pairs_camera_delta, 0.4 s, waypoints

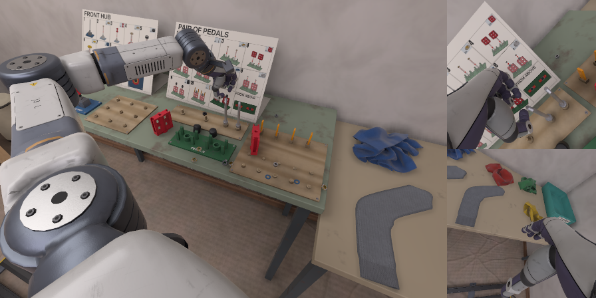R 574 303 96, 0 70 72, 74 -49 47, 96, tips 15 -12 123, 21 106 124, 4 106 125, -13 107 122, -28 104 102. L 7 -181 737, 5 64 76, -62 62 -48, 12, tips 17 -28 106, 17 -66 108, 6 -43 74, -10 -40 66, -21 -39 60. Base. Head 47 46. Camera 534, 0 -70 -72

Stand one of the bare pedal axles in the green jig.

R: position x=+0 y=+0 z=+0 thumb thumb_x=+0 thumb_y=+0 thumb_z=+0 | L: position x=+1 y=+22 z=+24 rotation rx=-0.3 ry=+0.2 rz=-0.1 grip=+1 thumb thumb_x=+0 thumb_y=+0 thumb_z=+1 index index_x=+0 index_y=+0 index_z=+0 middle middle_x=+0 middle_y=+0 middle_z=+0 ring ring_x=+0 ring_y=+0 ring_z=-1 little little_x=+0 little_y=+0 little_z=-1 | base forward=+0 left=+0 turn_left=+0.0
